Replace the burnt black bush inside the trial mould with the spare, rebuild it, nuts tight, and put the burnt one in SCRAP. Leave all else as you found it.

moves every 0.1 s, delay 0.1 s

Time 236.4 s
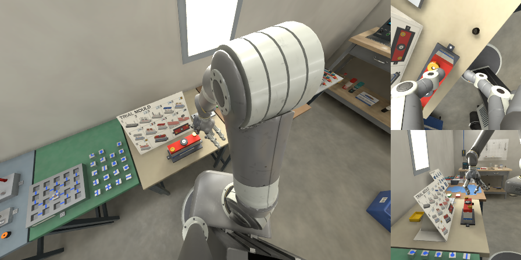C559 R512674349500600500586500450036t500467675i530624657m500526677r470624657e520528287

R519504509500504500500t500500501i500502498r500502498
R517509508500504500500
R514513506501503500500
R513516506501503500500
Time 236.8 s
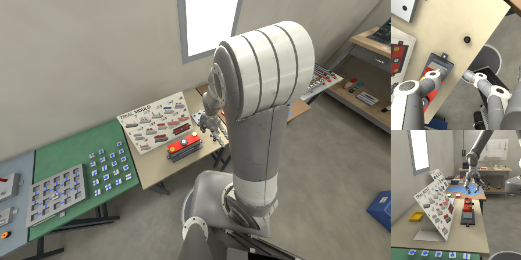C559 R520676353500600500583500444034t500470676i530623658m500527678r470623659e520529292

R512518505
R511518505500502500500
R510518505500503500500
R511518505
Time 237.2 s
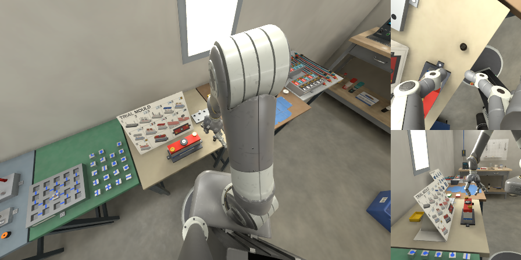C559 R526684356500600500581500441036t500470676i530624657m500528678r470624657e520533300

R511518504500502500500
R511517504500503500500
R511517505501503500500
R510516504501502500500
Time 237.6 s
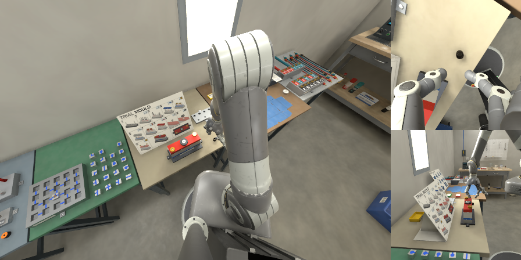C559 R531692358500600500578500438036t500470676i530625657m500528678r470624657e520538308

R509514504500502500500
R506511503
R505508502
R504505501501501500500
